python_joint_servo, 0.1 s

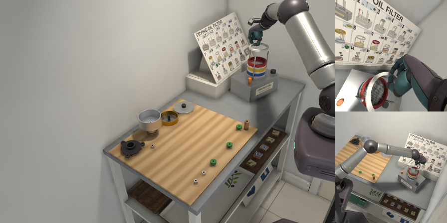R joints 50 58 -28 54 48 42 -40, 434 -621 1127, 0 1 -100, 68 -73 -1, 0, tips 17 35 106, 19 54 108, 7 45 63, -10 43 56, -22 41 51. Torso joints 835. Base. Camera 198 854 1769, 39 -71 -59, -90 -42 -8
arm.servo_j([0.875, 1.006, -0.485, 0.944, 0.835, 0.732, -0.692])
arm.gripper.move(0.000)
arm.move_thumb(0.017, 0.035, 0.106)
arm.move_index(0.019, 0.054, 0.108)
arm.move_middle(0.007, 0.045, 0.063)
arm.move_ring(-0.010, 0.043, 0.056)
arm.move_little(-0.022, 0.041, 0.051)
torso.move(0.835)
base.move(0.000, 0.000, 0.000)

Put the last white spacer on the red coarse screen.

arm.servo_j([0.883, 1.017, -0.484, 0.929, 0.837, 0.725, -0.689])
arm.move_thumb(0.018, 0.038, 0.104)
arm.move_index(0.020, 0.048, 0.105)
arm.move_little(-0.021, 0.041, 0.051)
